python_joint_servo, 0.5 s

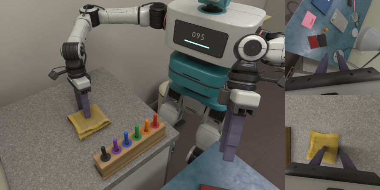R joints 87 59 -89 99 -92 79 57, 503 -288 903, 14 11 -98, -27 -95 -14, 60. L joints 132 52 -113 127 -94 88 7, 451 256 1064, 46 22 -86, 77 38 51, 34. Torso joints 347. Base. Camera 802 261 1517, -58 -46 -68, -62 79 0
right.servo_j([1.525, 1.027, -1.555, 1.736, -1.604, 1.376, 0.992])
right.gripper.move(0.060)
left.servo_j([2.312, 0.902, -1.970, 2.220, -1.633, 1.528, 0.123])
left.gripper.move(0.034)
torso.move(0.347)
base.move(0.000, 0.000, 0.000)

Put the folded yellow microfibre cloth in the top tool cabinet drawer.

right.servo_j([1.497, 1.025, -1.564, 1.733, -1.624, 1.345, 1.003])
right.gripper.move(0.036)
left.servo_j([2.311, 0.901, -1.970, 2.219, -1.633, 1.528, 0.123])
